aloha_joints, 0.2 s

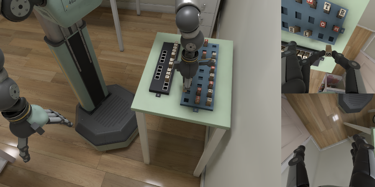R joints -7 125 -6 121 -59 23 38, 391 -467 232, 0 0 -100, 0 100 0, 126, tips 0 -75 145, 23 74 147, 0 74 147, -23 74 147. L joints 100 7 -119 74 -65 17 -77, 594 39 103, 0 0 -100, 56 -83 1, 13, tips 0 17 144, 23 -88 141, 0 -13 145, -23 -85 143. Torso joints 766. Base. Camera 811 -484 803, -40 44 -81, 80 59 -7
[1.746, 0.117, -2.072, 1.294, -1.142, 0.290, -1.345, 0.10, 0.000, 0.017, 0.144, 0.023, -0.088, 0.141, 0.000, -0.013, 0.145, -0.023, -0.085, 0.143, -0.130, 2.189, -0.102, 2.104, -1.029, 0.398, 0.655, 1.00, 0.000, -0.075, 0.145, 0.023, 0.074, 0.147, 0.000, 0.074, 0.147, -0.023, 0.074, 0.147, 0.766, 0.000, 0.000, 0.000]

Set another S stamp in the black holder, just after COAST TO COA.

[1.751, 0.166, -2.035, 1.400, -1.166, 0.240, -1.047, 0.00, 0.000, 0.010, 0.141, 0.023, -0.084, 0.143, 0.000, -0.004, 0.141, -0.023, -0.089, 0.140, -0.126, 2.191, -0.103, 2.105, -1.031, 0.401, 0.654, 1.00, 0.000, -0.075, 0.145, 0.023, 0.074, 0.147, 0.000, 0.074, 0.147, -0.023, 0.074, 0.147, 0.765, 0.000, 0.000, 0.000]
